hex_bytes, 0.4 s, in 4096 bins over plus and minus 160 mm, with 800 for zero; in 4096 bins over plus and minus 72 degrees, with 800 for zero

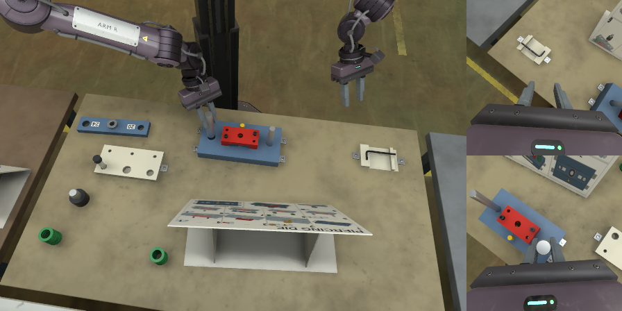R -75 780 526, 23 90 -38, -85 0 -53, 23. L 353 748 582, 22 86 -45, -90 0 -43, 40. Base. Camera 902, 0 89 47, 100 1 0

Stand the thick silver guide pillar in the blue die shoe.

7BC7FE87B800800800FFE800800800800800800A3C800800800
